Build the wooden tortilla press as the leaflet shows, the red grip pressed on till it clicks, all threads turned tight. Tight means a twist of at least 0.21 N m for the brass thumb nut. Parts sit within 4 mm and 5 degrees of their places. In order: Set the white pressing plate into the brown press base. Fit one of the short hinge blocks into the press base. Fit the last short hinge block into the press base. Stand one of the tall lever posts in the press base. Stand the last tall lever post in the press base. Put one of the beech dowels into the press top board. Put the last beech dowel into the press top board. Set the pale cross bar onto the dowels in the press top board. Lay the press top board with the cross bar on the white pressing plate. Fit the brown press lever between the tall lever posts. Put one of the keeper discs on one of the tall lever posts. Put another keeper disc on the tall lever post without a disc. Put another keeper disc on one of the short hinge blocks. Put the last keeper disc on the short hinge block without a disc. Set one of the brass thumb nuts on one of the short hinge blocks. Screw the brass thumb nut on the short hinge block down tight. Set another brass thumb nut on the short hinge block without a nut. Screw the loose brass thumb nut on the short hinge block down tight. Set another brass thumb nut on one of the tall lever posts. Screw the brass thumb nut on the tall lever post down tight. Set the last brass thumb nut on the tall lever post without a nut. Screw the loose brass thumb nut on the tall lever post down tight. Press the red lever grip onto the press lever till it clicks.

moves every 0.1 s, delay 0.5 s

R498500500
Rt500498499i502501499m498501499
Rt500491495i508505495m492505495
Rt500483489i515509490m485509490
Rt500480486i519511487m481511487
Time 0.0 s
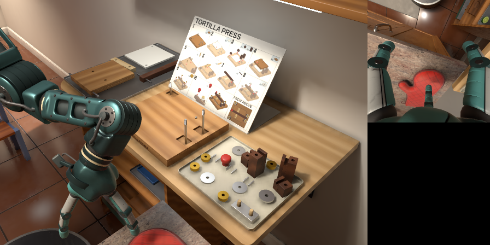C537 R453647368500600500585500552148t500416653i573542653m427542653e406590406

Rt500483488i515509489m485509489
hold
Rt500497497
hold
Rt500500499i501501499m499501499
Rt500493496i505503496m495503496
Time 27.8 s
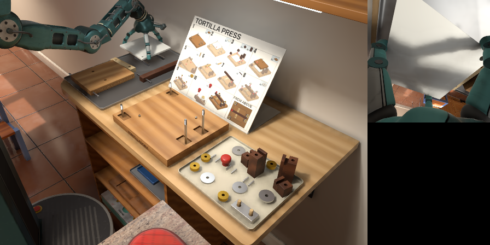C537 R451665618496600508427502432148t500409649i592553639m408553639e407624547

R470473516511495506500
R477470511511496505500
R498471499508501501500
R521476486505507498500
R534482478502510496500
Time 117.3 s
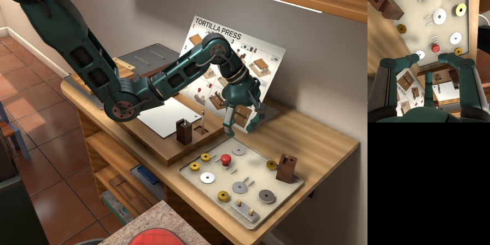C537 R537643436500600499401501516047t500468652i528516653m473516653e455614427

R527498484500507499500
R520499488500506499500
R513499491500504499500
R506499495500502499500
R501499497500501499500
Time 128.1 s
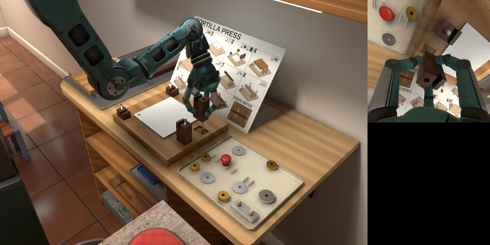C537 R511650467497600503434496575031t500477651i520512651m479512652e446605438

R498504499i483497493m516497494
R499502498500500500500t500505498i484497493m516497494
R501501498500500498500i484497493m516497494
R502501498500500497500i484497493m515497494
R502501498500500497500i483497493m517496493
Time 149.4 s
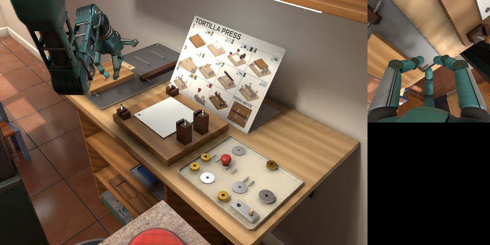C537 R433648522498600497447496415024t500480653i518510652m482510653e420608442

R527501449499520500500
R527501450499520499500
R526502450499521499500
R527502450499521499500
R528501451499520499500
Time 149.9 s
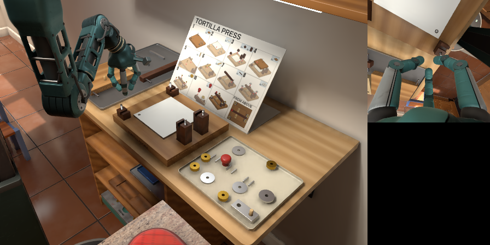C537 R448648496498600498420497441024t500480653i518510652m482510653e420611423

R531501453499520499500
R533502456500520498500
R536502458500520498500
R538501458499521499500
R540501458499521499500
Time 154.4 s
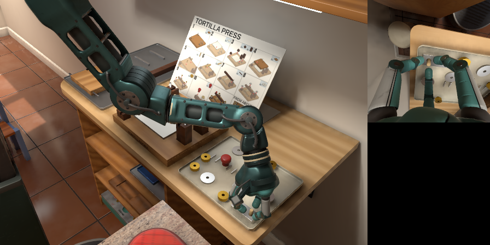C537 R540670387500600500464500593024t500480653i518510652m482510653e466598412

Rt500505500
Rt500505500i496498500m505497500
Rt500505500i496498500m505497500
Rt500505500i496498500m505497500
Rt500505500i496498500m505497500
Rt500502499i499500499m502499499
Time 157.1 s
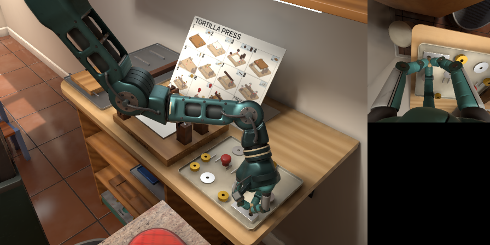C537 R540665387500600501464500593004t500491652i511506652m492505652e465598412

R469487536500485501500
R465496541501482501500
R463501544501481501500
R463501544501481500500
R463502543500481500500
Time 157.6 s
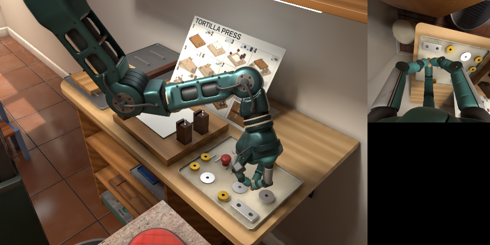C537 R537644390501600500459500591004t500491652i511506652m492505652e462600413

R463502543501481501500
R463502543501481501500
R463502544501481501500
R463502544501481500500
R463502543501482500500
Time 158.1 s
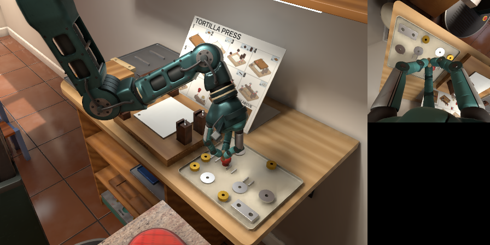C537 R521640412501600500434501575004t500491652i511506652m492505652e444608420

R463502544501481500500
R463502544501481501500
R463502544501481501500
R463502544501481501500t500513493m518491488
R463502545501481500500i482489488m518491488
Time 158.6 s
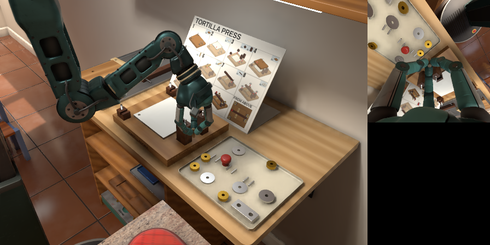C537 R502640435500600500413501549004t500491652i511506652m492505652e426611422

R463502545501481501500m518491488
R462501545501481501500m518491488
R463501545501481501500m518491488
R462502545500481500500m518491488
R462501545500482500500m518491488
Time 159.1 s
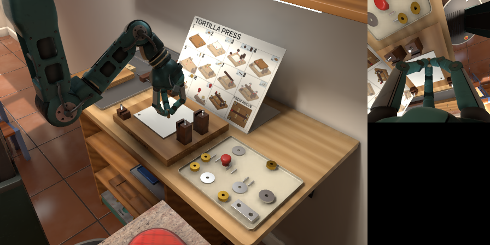C537 R484640458501600500401501517004t500491652i511506652m492505652e418611418

R462501546501482501500m518491488
R463501546501481501500m518491488
R462501546501481501500m518491488
R462501545501481501500m518491488
R463500545501481501500m518491488
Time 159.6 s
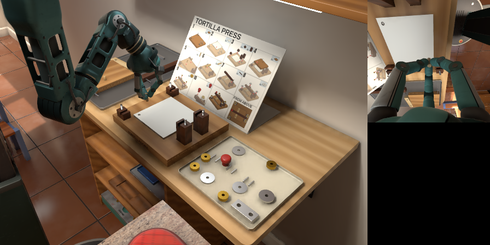C537 R466640481501600500401501483004t500491652i511506652m492505652e420611420

R463500545500481500500m518491488
R462500544500481500500m518491488
R462501544501481501500m518491488
R463500543501481501500m518491488
R464500543501482500500m518491488
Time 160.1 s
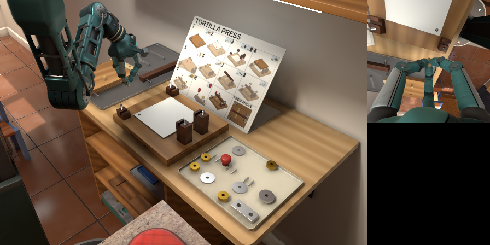C537 R447641504500600500412500452004t500491652i511506652m492505652e421610433

R465500543501482500500m518492488
R465500543501481501500m518492488
R465499542501481501500m518492488
R465500542501482501500m518492488
R466500540501483500500m518492488
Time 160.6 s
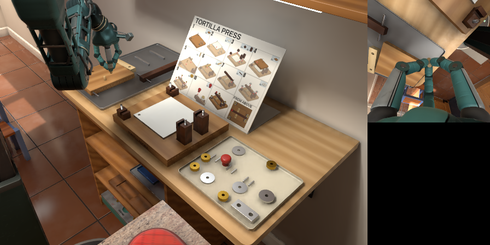C537 R428641528500600499433500425004t500491652i511506652m492505652e417606450

R469500536501484500500m518492488
R474499530501486501500m518492489
R480499523501489501500m518492489
R486499515501492500500m518492488
R491500508501495500500m519492488
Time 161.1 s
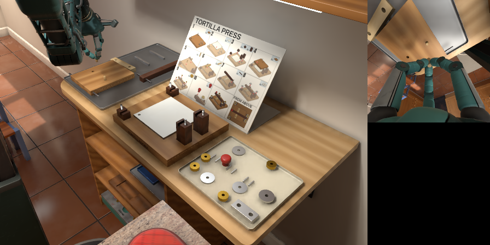C537 R410641551500600499462499408004t500491652i511506652m492505652e411596468

R495500502m519492488
Rm519492488
Rm519492488
Rt501513493m519492488
Rt501513493m519492488
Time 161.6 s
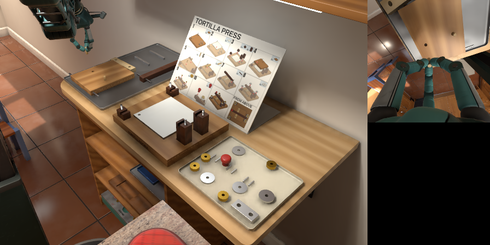C537 R398641567501600499483499401004t500491652i511506652m492505652e406583482

R500504498t501513493m519492488e507497508
R500512498t501513493m519492488e507505508
R500520497t501513493m519492489e507513508
R500525497t501513493m519492489e507515508
R500529497t501513493m519492488e506515508
R500527497t501513493m519492488e506514508
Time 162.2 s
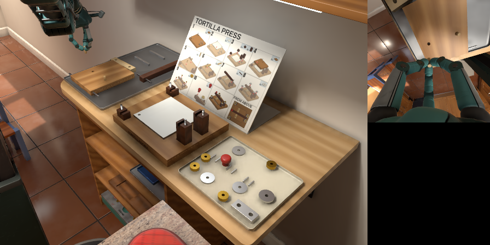C537 R397641568500600500485500401004t500491652i511506652m492505652e405582483

R499523497t501513493m519492488e506514508
R499519497t501513493m519492488e506515508
R499515497t501513493m519492488e506515508
Rt501513493m519492488
Rt501513493m519492488
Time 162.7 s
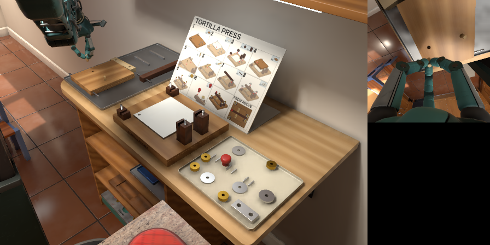C537 R397651568500600500485500401004t500490652i511506652m492505652e405591483

Rt501513493m519492488
R500501497t501513493m519492488
Rt501513493m519492488
Rt501513493m519492488
Rt501513493m519492488
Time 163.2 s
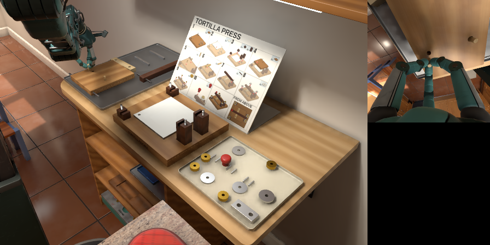C537 R397661568500600500485500401004t500490652i511506652m492505652e405602483

Rt501513493m519492488
Rt501513493m519492488
Rt501513493m519492488
Rt501513493m519492488
Rt501513493m519492488
Rt501513493m519492488
Rt501513493m519492488
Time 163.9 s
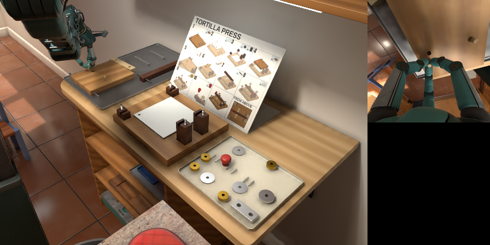C537 R397661568500600500485500401004t500490652i511506652m492505652e405602483

Rt501513493m519492488
Rt501513493m519492488
R502499498t501513493m519492488
R506499500498500500500t501513493m519492488
R508500501498500499500t501513493m519492488
R508501500498500499500t501513493m519492488
R505505498t501513493m519492488
R501506497t501513493m519492488
R499505496t501513493m519492488
Rt501513493m519492488
Rt501513493m519492488
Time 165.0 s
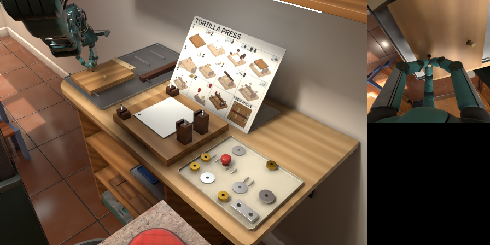C537 R399661569501600498485498401004t500490652i511506652m492505652e406600485

Rt501513493m519492488
Rt501513493m519492488
Rt501513493m519492488
Rt501513493m519492488
R501499496t501513493m519493488
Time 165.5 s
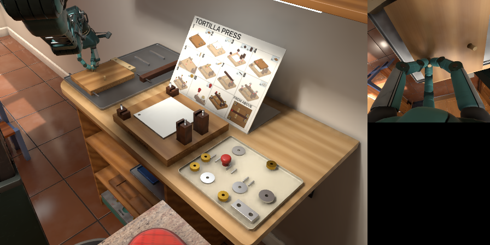C537 R400663569501600497485497401004t500490652i511506652m492505652e406598486

Rt501513493m519493488
Rt501513493m519493488
Rt501513493m519493488
Rt501513493m519493488
R500500496t501513493m519493488
R500503496t501513493m519493488
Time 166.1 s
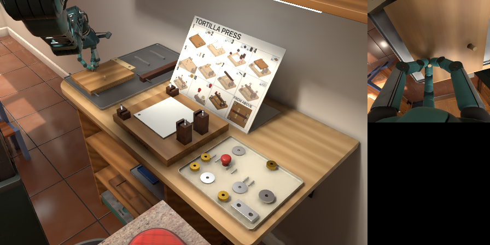C537 R400663569501600497485497401004t500490652i511506652m492505652e406599486

R501505496t501513493m519493488
R501504496t501513493i482489488m519493488
Rt501513493m519493488
Rt501513493m520493488
Rt501513493m520493488
Rt501509496i488493493m513495493
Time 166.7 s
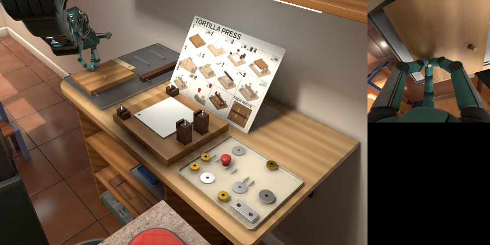C537 R400664569501600497485497401004t500490652i511506652m492505652e407599486

Rt500502499i497498499m503499499
Rt500499500i501500500m499500500
Rt500499500i501501500m499501500
Rt500498499i501501499m499501499
Rt500498499i502501499m498501499
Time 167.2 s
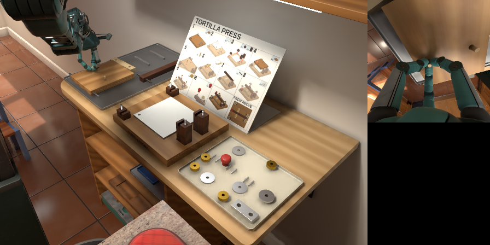C537 R400664569501600497485497401004t500490652i511506652m492505652e407598486

Rt500493500i506503500m493504500
Rt500487501i511506501m488507500
Rt500483501i515508501m485509501
Rt500483500i515509500m485509500
Ri510506500
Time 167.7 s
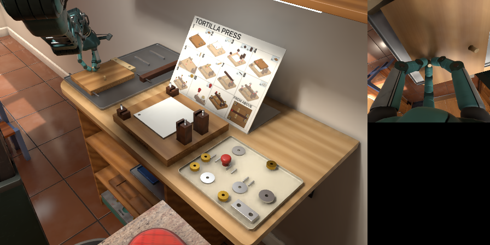C537 R401665569501600497485497401009t500488652i513507652m490506652e407599486

Ri505503500
hold
hold
hold
hold
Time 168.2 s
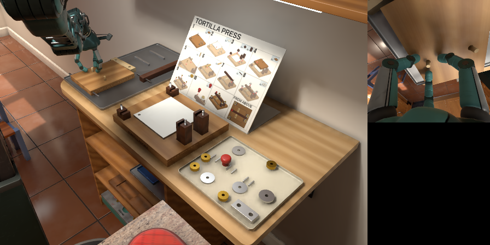C537 R401665569501600497485497401048t500468653i528516652m473516652e407599486

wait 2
R499496496
R499489496
R499481497
R500474497
R500471497
R500475497
R500482498
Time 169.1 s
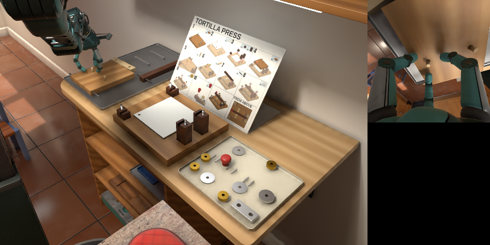C537 R400664569501600497485497401055t500464652i531518652m469518652e407599486

R500491498
hold
hold
R499499497 B499500498
B493500490
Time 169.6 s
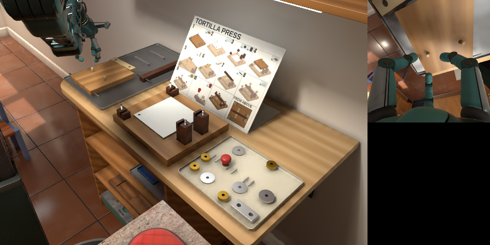C537 R400651569501600497485498401055t500464652i531518652m469518652e407599485

B482500477
R499500496 B470501461
R497499495 B460502447
R497498495 B453503436
B447503430
B443504425
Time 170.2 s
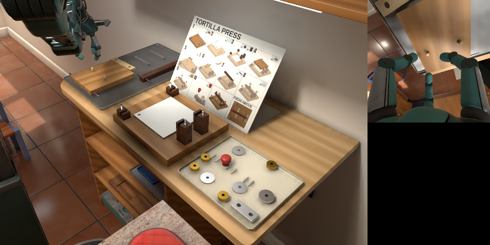C537 R401650569501600497484497401055t500464652i531518652m469518652e406599485

B440505420
R499501498 B443504425
B449503434
B455503441
R500501500 B463502452
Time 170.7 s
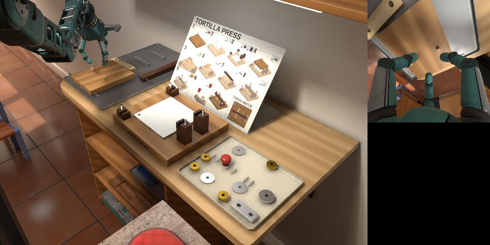C537 R413649556500600497466497406055t500464652i531518652m469518652e403599473

B473501466
R505499493 B485501481
R508498487 B495500496
R511489486 B500500511
B502500527
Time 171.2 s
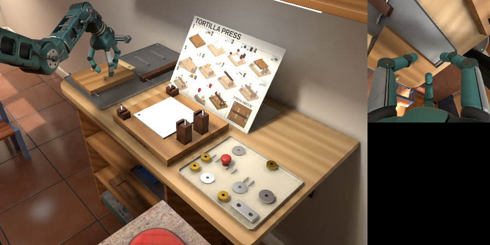C537 R425650535500600497443497418055t500464652i531518652m469518652e395599458

R508461509513500496500 B501500542
R502453522515500494500 B500500555
R497462525512500495500 B499500566
R494481519 B500501573
R493500509500500499500 B500501576
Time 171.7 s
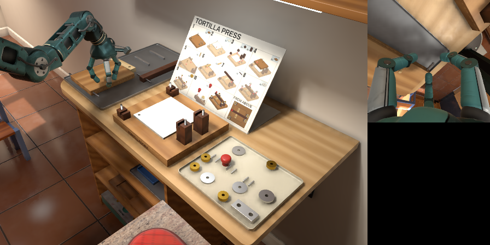C537 R424658528497599488439488422055t500464652i531518652m469518652e393604450

R492511499 B500501576
R495510493497500500500 B500501574
R498507489497500500500 B500501568
R504503489 B499501558
R507498491 B500501548
